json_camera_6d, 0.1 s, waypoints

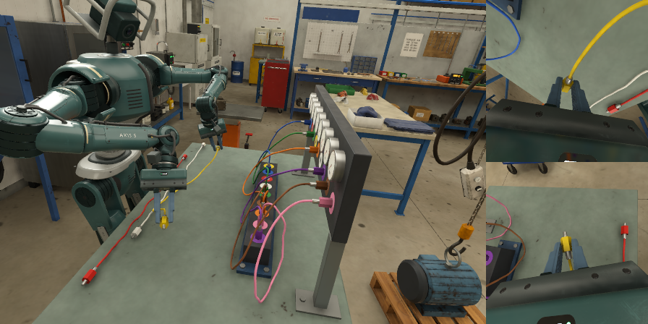R -194 139 687, 7 96 -27, -98 1 -22, 19. L -110 -65 1215, 18 77 61, -96 27 -5, 19. Base. Camera 562, 7 -90 -42
{"right": {"position": [-0.194, 0.139, 0.687], "rotation": [0.209, -0.275, -0.939, -0.975, 0.011, -0.220], "gripper": 0.019}, "left": {"position": [-0.110, -0.065, 1.215], "rotation": [0.204, 0.582, -0.787, -0.963, 0.266, -0.053], "gripper": 0.019}, "base": [0.000, 0.000, 0.000]}

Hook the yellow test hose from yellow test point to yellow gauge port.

{"right": {"position": [-0.149, 0.099, 0.711], "rotation": [0.320, -0.284, -0.904, -0.934, 0.067, -0.351], "gripper": 0.000}, "left": {"position": [-0.083, -0.071, 1.194], "rotation": [0.324, 0.442, -0.837, -0.912, 0.381, -0.153], "gripper": 0.000}, "base": [0.000, 0.000, 0.000]}
